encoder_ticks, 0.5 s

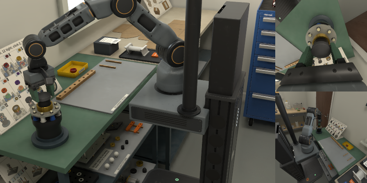R joints -47 38 78 0 65 70, 429 393 1017, 0 -1 -100, 38 92 0, 53. Torso joints 526. Base. Camera -353 1289 1626, 36 -80 -47, -92 -40 -3
1515,2476,2932,2044,2784,2840,53,526,0,0,2048

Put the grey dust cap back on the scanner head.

1515,2474,2936,2044,2780,2840,68,526,0,0,2048
